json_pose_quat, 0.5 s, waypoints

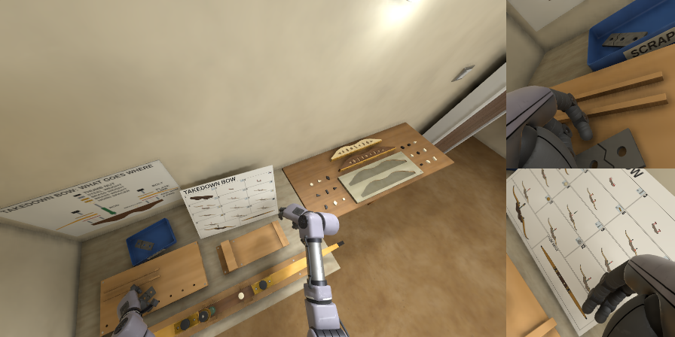R 462 -158 147, 0 0 -100, 69 72 0, 48, tips 15 15 124, 23 78 125, 5 78 125, -11 40 66, -27 38 59. L 172 461 21, 0 0 -100, -58 -81 0, 29, tips 15 -16 108, 24 -77 109, 5 -44 74, -11 -40 66, -27 -38 59. Base. Head 0 58. Camera 229 0 968, 53 0 -85, 0 -100 0
{"right": {"position": [0.462, -0.158, 0.147], "rotation": [0.000, 0.374, 0.927, 0.001], "gripper": 0.048, "thumb": [0.015, 0.015, 0.124], "index": [0.023, 0.078, 0.125], "middle": [0.005, 0.078, 0.125], "ring": [-0.011, 0.040, 0.066], "little": [-0.027, 0.038, 0.059]}, "left": {"position": [0.172, 0.461, 0.021], "rotation": [0.003, 0.952, -0.306, 0.000], "gripper": 0.029, "thumb": [0.015, -0.016, 0.108], "index": [0.024, -0.077, 0.109], "middle": [0.005, -0.044, 0.074], "ring": [-0.011, -0.040, 0.066], "little": [-0.027, -0.038, 0.059]}, "base": [0.000, 0.000, 0.000], "head": [0.000, 1.011]}

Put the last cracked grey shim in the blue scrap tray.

{"right": {"position": [0.462, -0.157, 0.146]}, "left": {"position": [0.172, 0.461, 0.018], "gripper": 0.022, "thumb": [0.015, -0.022, 0.108], "index": [0.023, -0.071, 0.109]}}
